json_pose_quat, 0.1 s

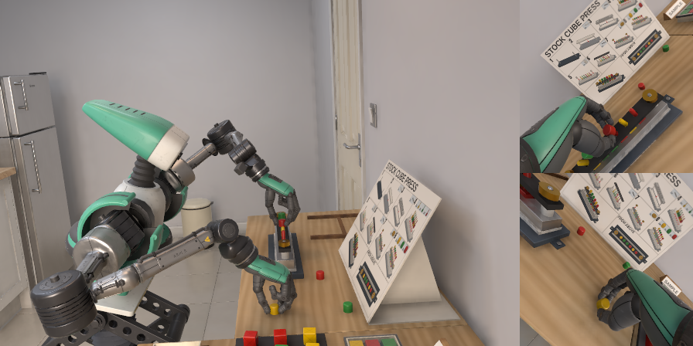R 451 -313 15, 0 0 -100, 98 18 0, 13, tips 14 30 124, 25 57 126, 6 59 125, -10 40 64, -21 39 57. L 483 3 115, 0 -1 -100, -98 21 0, 16, tips 14 -31 125, 24 -61 126, 6 -62 125, -10 -43 56, -22 -42 51. Base. Camera 468 -1352 544, -3 98 -21, 100 1 -7
{"right": {"position": [0.451, -0.313, 0.015], "rotation": [0.002, 0.641, 0.768, -0.001], "gripper": 0.013, "thumb": [0.014, 0.030, 0.124], "index": [0.025, 0.057, 0.126], "middle": [0.006, 0.059, 0.125], "ring": [-0.010, 0.040, 0.064], "little": [-0.021, 0.039, 0.057]}, "left": {"position": [0.483, 0.003, 0.115], "rotation": [0.002, 0.630, -0.777, 0.002], "gripper": 0.016, "thumb": [0.014, -0.031, 0.125], "index": [0.024, -0.061, 0.126], "middle": [0.006, -0.062, 0.125], "ring": [-0.010, -0.043, 0.056], "little": [-0.022, -0.042, 0.051]}, "base": [0.000, 0.000, 0.000]}

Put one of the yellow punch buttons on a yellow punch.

{"right": {"position": [0.451, -0.313, 0.016], "gripper": 0.000, "thumb": [0.016, 0.040, 0.122], "index": [0.023, 0.050, 0.124], "middle": [0.006, 0.056, 0.124], "ring": [-0.010, 0.040, 0.060], "little": [-0.021, 0.039, 0.055]}, "left": {"position": [0.483, 0.003, 0.116], "gripper": 0.019, "thumb": [0.014, -0.029, 0.125], "index": [0.024, -0.063, 0.126], "middle": [0.006, -0.065, 0.125], "ring": [-0.010, -0.044, 0.055], "little": [-0.022, -0.041, 0.051]}}
